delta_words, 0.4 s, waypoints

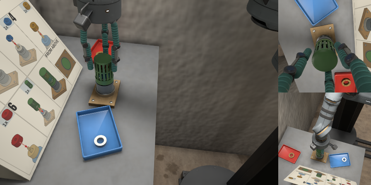R -78 355 480, 0 100 0, -89 0 -45, 61. Base. Camera 485, 5 70 71, 100 -7 0

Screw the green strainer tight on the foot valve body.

R up 1 ccw 50
